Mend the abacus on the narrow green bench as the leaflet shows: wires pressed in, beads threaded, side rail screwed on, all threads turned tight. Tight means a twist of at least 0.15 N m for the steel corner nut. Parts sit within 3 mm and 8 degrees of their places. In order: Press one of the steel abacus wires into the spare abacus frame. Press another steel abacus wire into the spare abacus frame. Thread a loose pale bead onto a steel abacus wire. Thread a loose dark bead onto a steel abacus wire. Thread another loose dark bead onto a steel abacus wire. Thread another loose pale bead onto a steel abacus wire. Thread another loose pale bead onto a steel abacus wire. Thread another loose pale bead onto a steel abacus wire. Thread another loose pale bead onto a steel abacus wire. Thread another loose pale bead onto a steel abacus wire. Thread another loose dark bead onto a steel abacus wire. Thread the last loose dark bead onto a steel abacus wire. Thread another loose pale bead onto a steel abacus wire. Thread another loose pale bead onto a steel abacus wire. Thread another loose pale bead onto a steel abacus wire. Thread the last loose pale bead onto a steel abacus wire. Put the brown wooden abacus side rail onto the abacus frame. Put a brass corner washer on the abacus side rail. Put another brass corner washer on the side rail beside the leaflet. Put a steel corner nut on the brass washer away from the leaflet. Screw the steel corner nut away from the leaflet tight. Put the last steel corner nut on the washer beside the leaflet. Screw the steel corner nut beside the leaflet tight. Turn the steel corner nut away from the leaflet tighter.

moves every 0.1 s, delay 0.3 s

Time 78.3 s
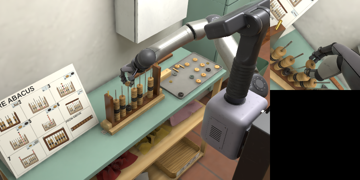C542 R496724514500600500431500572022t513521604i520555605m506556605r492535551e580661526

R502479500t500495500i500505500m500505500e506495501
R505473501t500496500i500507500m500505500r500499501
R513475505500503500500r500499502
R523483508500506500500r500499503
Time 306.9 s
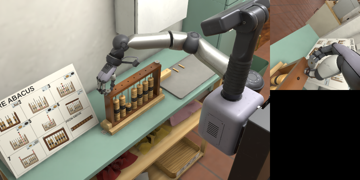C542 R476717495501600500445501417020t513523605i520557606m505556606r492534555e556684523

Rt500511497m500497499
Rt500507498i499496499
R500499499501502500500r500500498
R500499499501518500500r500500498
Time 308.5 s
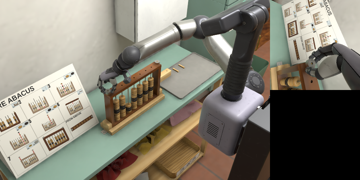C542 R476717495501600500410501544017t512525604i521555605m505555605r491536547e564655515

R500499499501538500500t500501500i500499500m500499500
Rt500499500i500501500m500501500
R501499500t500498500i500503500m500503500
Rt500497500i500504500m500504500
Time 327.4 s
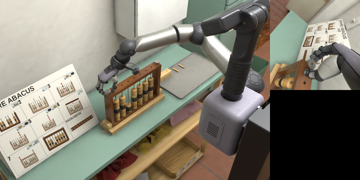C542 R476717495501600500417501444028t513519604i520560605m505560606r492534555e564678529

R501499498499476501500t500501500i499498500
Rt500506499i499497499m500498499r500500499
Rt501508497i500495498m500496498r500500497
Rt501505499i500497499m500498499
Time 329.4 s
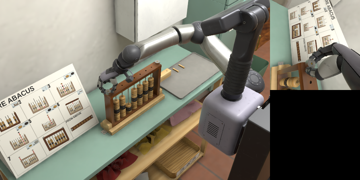C542 R476717495501600499403501525017t512525604i520555605m506554605r492536547e565666525

R500499499501560500500t502506499i500497499m500498499e469499454
R500499499501538500500t500501500i500499500m500499500
R500499499501518500500t500499500i500501500m500501500
Rt501498500i500503500m500503500
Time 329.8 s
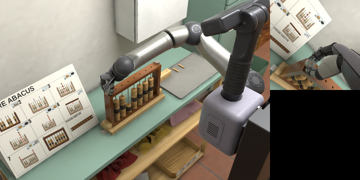C542 R476717495500600499451501587018t512524604i520555605m506554605r492536547e555661508

Rt501497500i500504500m500504500
hold
hold
Rt501499500i500501500m500502500r500499504
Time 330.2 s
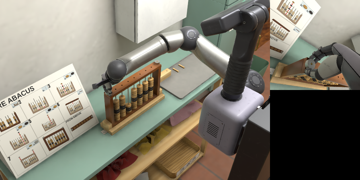C542 R476717495500600500465500594023t512522604i520557605m506557605r492536547e553661505

Rt501499500i500501500r500498505
Rt501498500r500498506
R501500500500491500500r500499505
R500500500500470500500e516497524
R501500500500449500500r500500502
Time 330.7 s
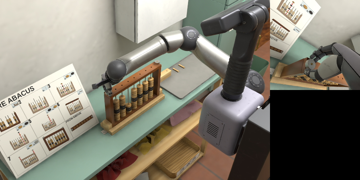C542 R476717495500600500465500594027t512520604i520560605m506560605r492534551e553661505

R501499500500437500500e531507547
R502499500500433500500
R501499500500434500500e525526543
R500499500499435500500
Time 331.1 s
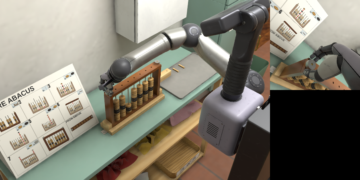C542 R476717495500600500431500572029t513519604i520560605m506560605r492534555e560661516

R499499500499437500500
R499499500499437500500e498544517
R499499500499437501500
R499500499499436501500t500503500i500497500m500497500
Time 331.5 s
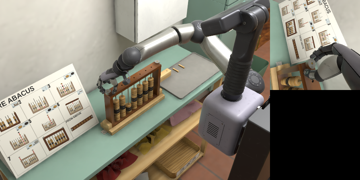C542 R476717495501600500400501500029t513518604i520560605m506560605r492534555e567671529

R499500499500436501500t500505500i500495500m500495500e467529477
R499500498500438500500
R500500498500453500500t500504500i500499500m500495500
R501499498500474501500t500504500i500501500
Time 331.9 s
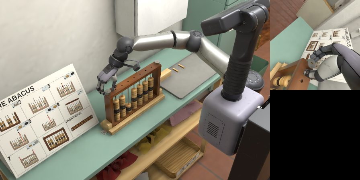C542 R476717495501600500428501430026t513520604i520559605m506559605r492534555e560685527

R501499499500490501500t500503499i500498499m499499499
Rt500507498i499495499m499498499r500500498
hold
Rm500496499r500500497
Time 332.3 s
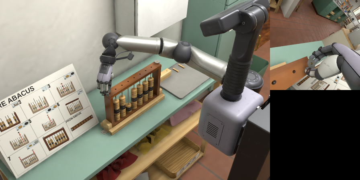C542 R476717495500600500472500404020t513523605i520557605m506554605r492534555e552687518

R501499499501501500500
R501499499501516500500t501507499i500496499r500500498
R501499500501538500500r500500498e527496532
R502499500500555500500m500498499r500500498
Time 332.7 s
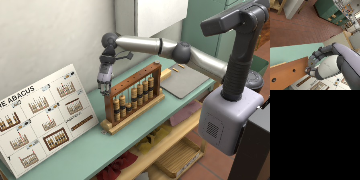C542 R476717495500600500473500404018t513524604i520555605m505554605r492534552e551686518

R502499500499562501500e537480531
R502499499499563501500t501509498i499495499m500496499r500500498
R501500498499563501500t501509497i499494498m500495498
R501500498500563501500r500501498
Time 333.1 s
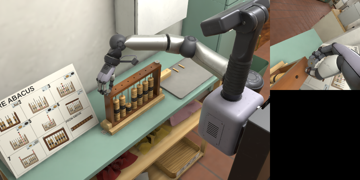C542 R476717495501600501426502433018t512525604i520555605m505554605r492534550e562683529

R501500498500563501500t502509497
R501499498501564501500i499494499e489459465
R500499499501566501500
R500499499501567501500t503510498r500501499
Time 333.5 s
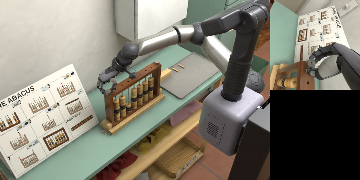C542 R476717495501600500400501504017t511525604i520555605m505554605r492535548e567666526

R500499500501568501500e468491449
R500499499501561500500t502506498i499496499m500497499
R500499498501541500500t500502500i500499500m500499500r500499501
Rt500499500i500501500m500501500r500499501
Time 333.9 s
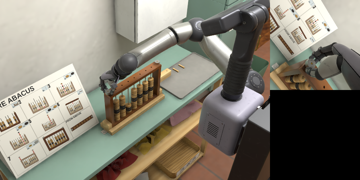C542 R476717495500600499434501575017t512524604i520555605m505553605r492535547e559657510

Rt500498500i500503500m500503500
Rt501497500i500504500m500504500
hold
Ri500503500m500503500r500500501
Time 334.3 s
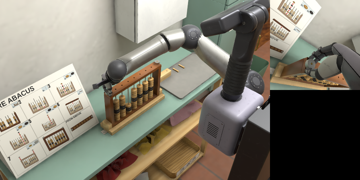C542 R476717495500600500464500593021t511522604i520556605m505556605r492535548e554658502

Rt501498500r500499504
Rm500502500r500499505
Rr500499505
R501499500500493500500r500500504
R501500500500473500500t500499500e514497522
